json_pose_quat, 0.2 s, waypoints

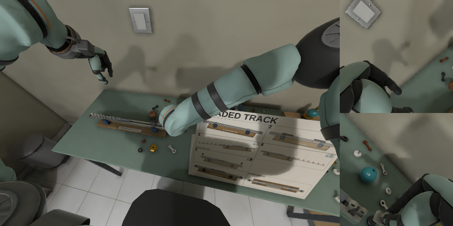R 455 42 105, 5 -5 -100, 99 -12 5, 0, tips 13 30 104, 14 40 104, 6 38 53. L 433 280 336, 0 0 -100, -99 -12 0, 14, tips 13 -21 104, 13 -58 105, 6 -37 62. Base. Head 11 41. Camera 166 19 538, 61 15 -78, 19 -98 -3
{"right": {"position": [0.455, 0.042, 0.105], "rotation": [0.034, 0.750, 0.661, 0.003], "gripper": 0.000, "thumb": [0.013, 0.030, 0.104], "index": [0.014, 0.040, 0.104], "middle": [0.006, 0.038, 0.053]}, "left": {"position": [0.433, 0.280, 0.336], "rotation": [0.001, 0.749, -0.663, 0.000], "gripper": 0.014, "thumb": [0.013, -0.021, 0.104], "index": [0.013, -0.058, 0.105], "middle": [0.006, -0.037, 0.062]}, "base": [0.000, 0.000, 0.000], "head": [0.199, 0.720]}

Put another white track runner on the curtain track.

{"right": {"position": [0.455, 0.041, 0.076], "rotation": [0.030, 0.758, 0.651, 0.004], "thumb": [0.015, 0.039, 0.101], "index": [0.014, 0.037, 0.102]}, "left": {"rotation": [-0.001, 0.749, -0.662, 0.003], "index": [0.013, -0.057, 0.105], "middle": [0.006, -0.037, 0.061]}, "head": [0.198, 0.720]}
